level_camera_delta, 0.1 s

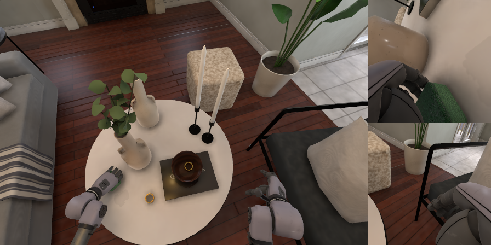R 300 703 124, -26 92 27, 75 2 66, 96, tips 15 -12 123, 26 105 124, 5 106 125, -16 106 122, -40 102 103. L -369 859 161, -33 88 33, -71 1 -71, 81, tips 15 0 125, 25 -98 125, 5 -94 125, -15 -94 122, -38 -92 108. Base. Camera 877, 0 86 51, 100 0 0

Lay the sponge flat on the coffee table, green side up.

R500500500 L502483499500500500500t500499500i500498500m500500500r500501500l500500500 B500500500
